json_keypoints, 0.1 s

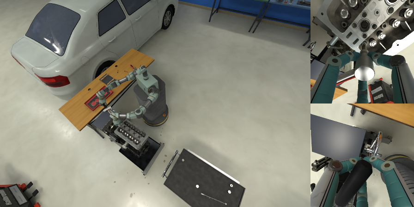R 664 -215 969, 21 -2 -98, -98 -4 -21, 5, tips 0 -10 147, 9 5 147, -9 5 147. L 649 196 989, 13 4 -99, -4 100 3, 15, tips 0 21 146, 12 -5 145, -12 -6 145. Base. Camera 539 1020 2515, -25 -43 -87, -78 62 -9
{"right": {"points": [638.8, -211.7, 1086.2, 676.6, -214.2, 971.6, 652.2, -215.0, 966.3], "thumb": [0.0, -10.1, 146.7], "index": [9.0, 5.3, 146.8], "middle": [-9.4, 5.5, 147.1]}, "left": {"points": [633.0, 191.2, 1107.5, 648.2, 213.3, 989.2, 649.6, 178.2, 988.0], "thumb": [0.0, 20.7, 145.5], "index": [12.1, -5.0, 145.4], "middle": [-11.7, -5.6, 145.1]}, "base": [0.0, 0.0, 0.000]}

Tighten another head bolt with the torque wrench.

{"right": {"points": [639.3, -211.8, 1083.2, 674.9, -214.3, 968.2, 655.4, -215.0, 963.9], "thumb": [-1.0, -6.1, 144.0], "index": [9.0, 5.3, 146.2], "middle": [-8.4, 0.8, 146.0]}, "left": {"points": [633.3, 191.1, 1104.9, 648.3, 218.7, 986.8, 650.2, 172.8, 985.3], "thumb": [2.0, -14.4, 122.5], "index": [-20.9, 19.1, 111.4], "middle": [11.4, 17.4, 123.9]}, "base": [0.2, 0.0, 0.000]}
